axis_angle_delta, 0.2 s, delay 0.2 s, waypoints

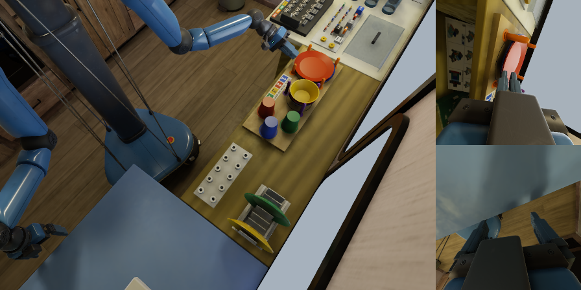R 399 -431 806, 0 0 -100, 0 -100 0, 94. L 381 719 825, 81 35 -48, 44 19 88, 7. Base. Camera 800 -15 1671, -33 23 -91, 64 77 -3

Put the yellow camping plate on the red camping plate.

right position: 0.0 0.0 0.0
left position: -0.8 -0.3 0.5; rotation: 0.29 -0.94 -0.17 0.2; gripper: 0.8
base: 0.0 0.0 0.0
